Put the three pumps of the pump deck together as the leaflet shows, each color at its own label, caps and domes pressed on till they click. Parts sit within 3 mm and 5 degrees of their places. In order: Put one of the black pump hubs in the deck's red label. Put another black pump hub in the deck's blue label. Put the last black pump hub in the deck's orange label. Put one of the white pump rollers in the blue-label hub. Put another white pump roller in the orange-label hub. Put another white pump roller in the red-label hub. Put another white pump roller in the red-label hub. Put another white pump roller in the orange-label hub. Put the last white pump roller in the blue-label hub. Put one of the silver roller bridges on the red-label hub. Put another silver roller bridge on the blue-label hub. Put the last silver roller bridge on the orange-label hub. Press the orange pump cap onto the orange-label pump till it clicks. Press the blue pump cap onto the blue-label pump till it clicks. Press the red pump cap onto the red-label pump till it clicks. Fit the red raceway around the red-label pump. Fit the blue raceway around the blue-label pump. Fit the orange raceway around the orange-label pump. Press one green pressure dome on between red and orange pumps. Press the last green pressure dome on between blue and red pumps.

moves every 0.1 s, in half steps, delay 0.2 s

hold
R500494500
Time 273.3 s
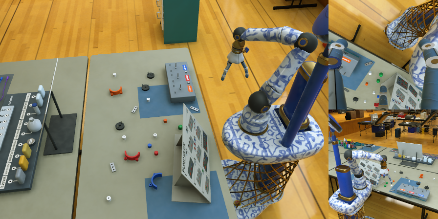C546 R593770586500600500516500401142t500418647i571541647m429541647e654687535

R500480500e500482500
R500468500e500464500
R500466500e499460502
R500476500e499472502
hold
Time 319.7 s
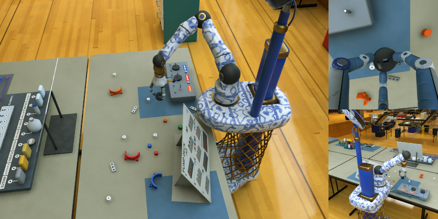C546 R490810587499600500445499416030t500477644i520511643m480511643e548706623

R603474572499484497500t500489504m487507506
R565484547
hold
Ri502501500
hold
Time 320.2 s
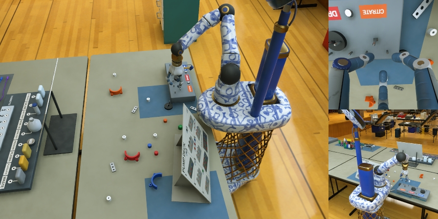C546 R513804602499600499456499410042t500471646i525514647m475514646e579699627

hold
R496502495500512500500t500496500i504502500m497502500
R493506488500526500500t500490500i508505500m492505500
R491508485500544500500t500486500i512507500m488507500
R489510481500558500500t500484500i514508500m486509500
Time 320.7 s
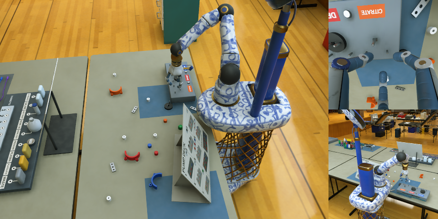C546 R512804602500600500451499413048t500468646i528516647m473516647e578699626

R487510480499564502500
R489510481499566502500
R490510482500568500500m497501500
R489510483500566500500
R489508483499566502500
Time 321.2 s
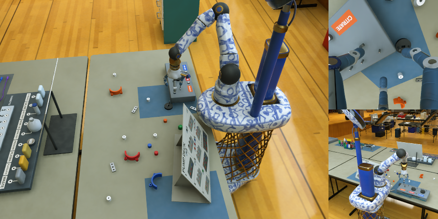C546 R510807597499600500413499451082t500450646i542524647m458525647e570694621

R491508485499568502500
R491508485498568499500
R491508485498568499500
R491506485499566502500
R493506486499566502500
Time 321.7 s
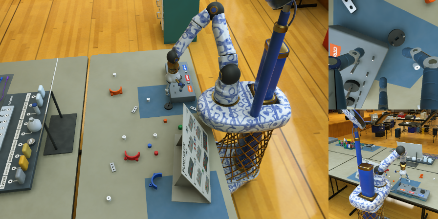C546 R507810593500600500401500511083t500450646i543525647m457525647e562690615

R493508486500568500500
R491508485500566500500
R491508485500568500500
R491508485499568502500
R493508486499566502500e480500487
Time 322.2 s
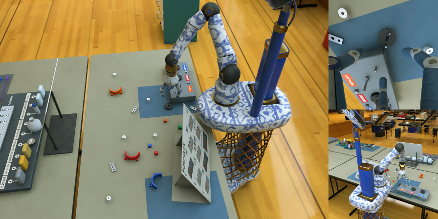C546 R505812589500600501425499566083t500450646i543525647m457525647e555687608

R493508486500566500500e483506496
R492510487498566499500e483512503
R492512487497568501500e484514506
R492514487499568502500e483514508
R493516488500568500500e482516510
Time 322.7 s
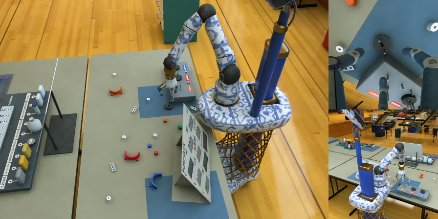C546 R503814585500600500477500597083t500450646i543525647m457525647e550687605

R493518488500568500500e478512500
R494520491500568500500e475506486
R495522492499566502500e473502480
R499524494499560502500e474502478
R499520497500548500500
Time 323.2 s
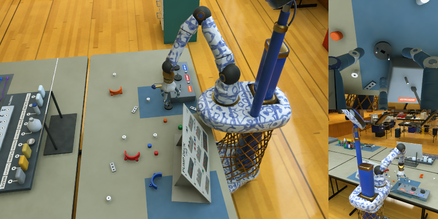C546 R501820582500600500544500590083t500450646i543525647m457525647e543691604

R498514499500532500500
R500508500500518500500
hold
hold
hold
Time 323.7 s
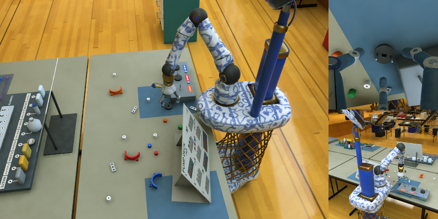C546 R501823582500600500566500575083t500450646i543525647m457525647e539691602

R502516501500498500500t500506500i495497500m505497500
R502532501t500511500i490494500m510495500
R501536503500498500500t500512500i490494500m510494500
R501528503500498500500t500512500i490494500m511494500
R499514502t500502500i498499500m502499500
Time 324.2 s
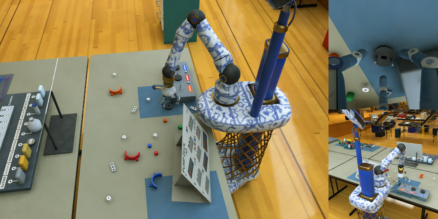C546 R501828582500600500565500576069t500458647i537521647m463521647e537693602

R499504502t500505499i493496498m507496498
Rt500502500i498499500m502499500
Rt500504500i496498500m504498500
Rt500501500i499499500
Rt500507498i491495497m509495497
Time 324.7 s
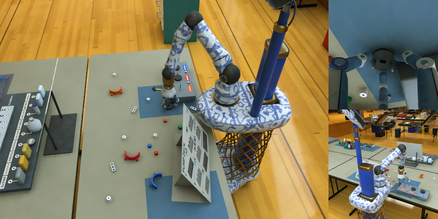C546 R501830583500600500565500576050t500467646i528516646m472516646e534696602

R500498500t500497500i503502500m497502500
R500482500t500489501i510506501m490506501
R501464498500498500500t500483501i516509501m484509501
R503456499500494500500t500485501i515508501m485508501
R500456500500486500500t500491500
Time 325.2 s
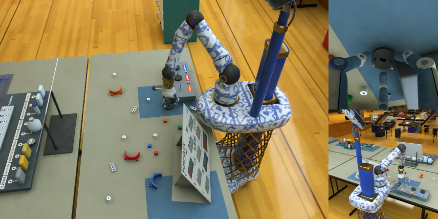C546 R501828582500600500565500576058t500462647i531518646m469518646e535695602

R500462500500472500500i505503500m495503500
R500470500498458499500
R502480501498442499500t500499500
R500488500500428500500
R500494500500422500500
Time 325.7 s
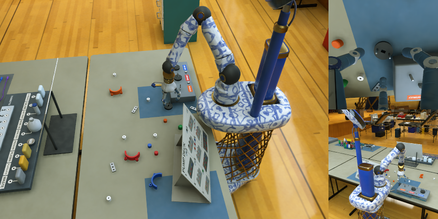C546 R501818582500600500544500590083t500451647i543525647m457525647e544690604

R501498498500418500500
R500500500500416500500
R500500500500418500500
R500498500500418500500
R500500500500418500500
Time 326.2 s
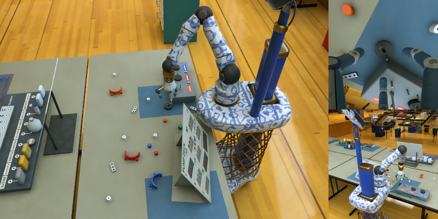C546 R501817582500600500472500596084t500450647i543525647m457525647e547693611

R500504500500418500500
R500510500500424500500
R500516500500438500500
R500520500500454500500
R500522500500470500500
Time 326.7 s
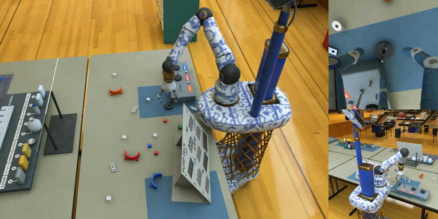C546 R502818582500600499416501554084t500450647i543525647m457525647e549699618

R500522500500484500500
R500514500502494501500
hold
R502500501500500500500
hold
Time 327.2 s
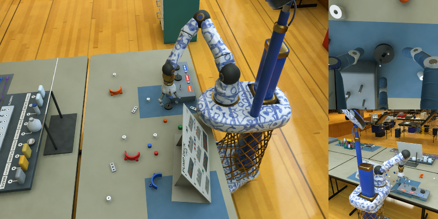C546 R502823582500600500407500536084t500450647i543525647m457525647e546704621

R500500500
R498502499t500503500i497499500m502499500
R497518501t500508500i493496500m507496500
R497532501500498500500t500512500i490494500m510494500
R496536499t500512500i490494500m510494500
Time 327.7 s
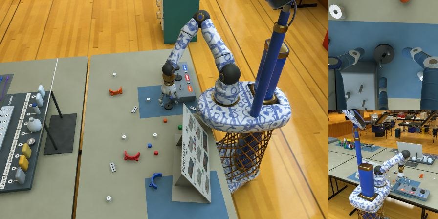C546 R501824582500600500407501536081t500452647i542524647m458525647e546704621

R498532499t500512500i490494500m511494500
R500524500t500503499i497498499m503498499
R500518500t500507498i491495498m509495498
R500514500500498500500t500501500i497498500m504498500
R500510500t500503500i496498500m504498500
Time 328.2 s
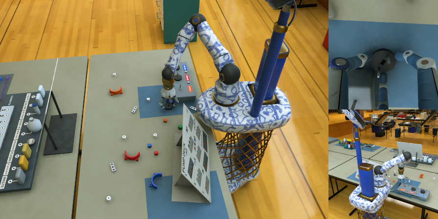C546 R501832582501600499406501535052t500467646i530517646m470517646e542710622

Rt500508498i490494497m510494497
Rt500514496i483490494m516491494
hold
hold
hold
Rt500512496
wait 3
R498484496
R494460494
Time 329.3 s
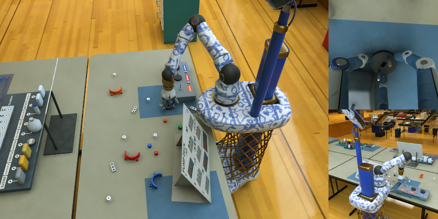C546 R501833582501600499406501534048t500468646i528516646m472516646e541711622

R494428494
R501406498
R513396513500496500500
R525400531500490500500
R547434560500472500500
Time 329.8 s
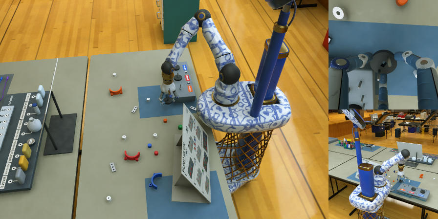C546 R501817582500600500406500534048t500468646i528516646m472516646e547703620

R565474583499454497500
R571498592499446497500
R567504584500450500500
R553504566501462498500
R537502546501476498500
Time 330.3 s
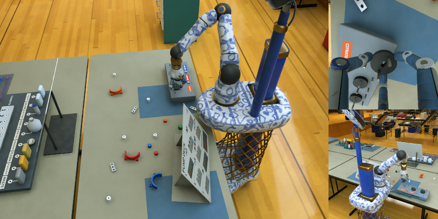C546 R516806602500600499400500497048t500469646i528516646m472516646e579697625

R518500524
hold
hold
hold
R497502501501500498500
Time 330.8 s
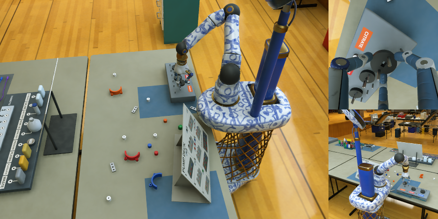C546 R521807608500600499401500486048t500468646i528516646m472516646e586698626

R494504501
R496508499501500498500
R500514500
R500522500
R500530500
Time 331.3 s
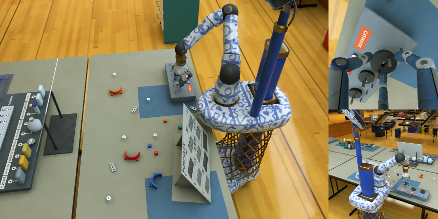C546 R520808608501600500401501486048t500468646i528516646m472516646e584699627

R500532500
R500532500
R500526500
R500522500
R501520498i485490494m515493495
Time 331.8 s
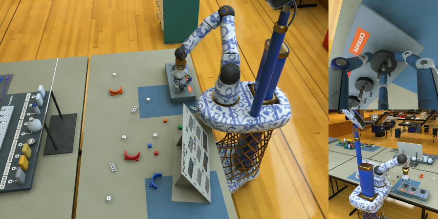C546 R520817608501600500401501486048t500468646i528516646m472516646e580703630

R500518500
R500512500
hold
hold
Rt500509497i488493496m511494496
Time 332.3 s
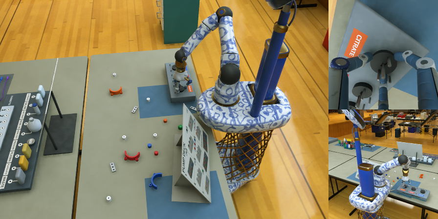C546 R520820608501600500401501486048t500468646i528516646m473516646e578705631

R500502500t500503499i496497499m504498499
Rt500499500i501500500m499500500
Rt500499500i501501500m499501500
Rt500498500i501501500m498501500
Rt500498500i502501500m498501500
Rt500494500i505503501m495503501
Rt500490500i509506501m491505501
Rt500490500i511506501m489506501
Rt500496500i510506501m490506501
Ri508505501m492505501
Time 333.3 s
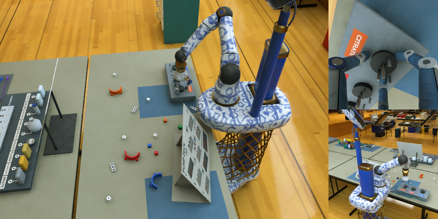C546 R520820608501600500401501486059t500460646i532518646m469518646e578705631

Rt500501500i507504501m494503501
R500496500i505503501
R500478500
R497456498i498499500m501499500
R488430485i495497500m504498500
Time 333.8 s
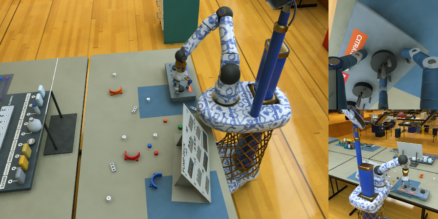C546 R520819608501600500401501486077t500456646i542524647m459524647e579705631

R472424470i495497500
R442460450i496498500m503498500
R415508440497500501500
R392534453
R384540479
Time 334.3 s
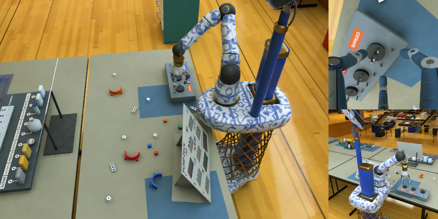C546 R514806602501600501401501486072t500456646i538522647m461522647e577697625

R382542497
R381542503
R382542504
R394540505
R426542504
